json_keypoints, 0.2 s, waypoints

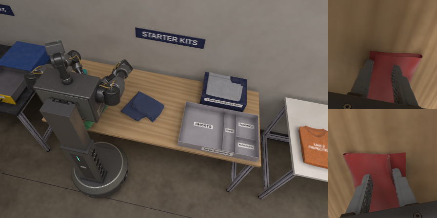R 407 -91 30, 50 0 -86, -86 -1 -50, 33. L 391 105 28, 51 1 -86, 86 1 51, 30. Base. Camera -781 -717 1681, 58 8 -81, 21 -98 5
{"right": {"points": [346.6, -91.8, 134.0, 430.0, -91.3, 43.7, 384.3, -91.6, 17.0]}, "left": {"points": [330.5, 103.9, 131.7, 413.0, 105.0, 41.0, 370.0, 104.5, 15.7]}, "base": [0.0, 0.0, 0.000]}

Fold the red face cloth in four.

{"right": {"points": [332.9, -99.4, 140.2, 414.6, -98.3, 48.3, 367.8, -98.6, 22.3]}, "left": {"points": [329.1, 110.2, 142.1, 403.2, 111.2, 44.5, 358.2, 110.8, 23.1]}}
